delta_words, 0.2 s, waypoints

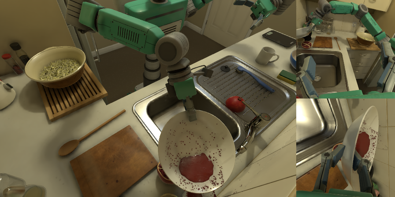R 141 401 255, 35 83 -45, -1 -47 -88, 6. L 402 262 671, -91 7 -40, -40 -39 83, 116. Base. Camera 808, 1 78 63, 100 -1 0

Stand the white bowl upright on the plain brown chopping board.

R left 11 down 5 away 14 tipnear 7 tipright 1 close 6 L away 1 tipaway 0 B500500500
